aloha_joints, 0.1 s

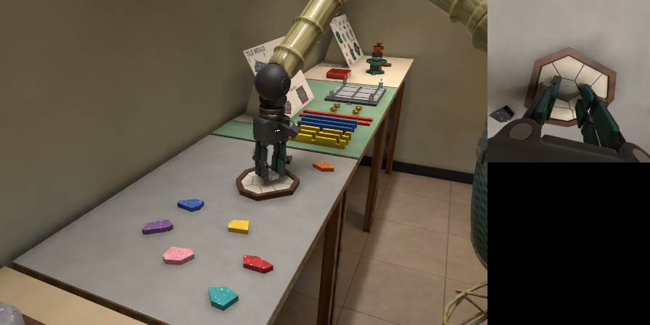R joints 126 35 34 120 -77 -49 -74, 632 -186 47, 1 0 -100, 65 76 1, 37. Torso joints 623. Camera 356 755 517, 32 -85 -42, -94 -34 -1
[2.202, 0.618, 0.602, 2.091, -1.338, -0.862, -1.293, 0.33, 0.623]

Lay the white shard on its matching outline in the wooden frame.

[2.197, 0.617, 0.599, 2.090, -1.342, -0.858, -1.292, 0.29, 0.623]
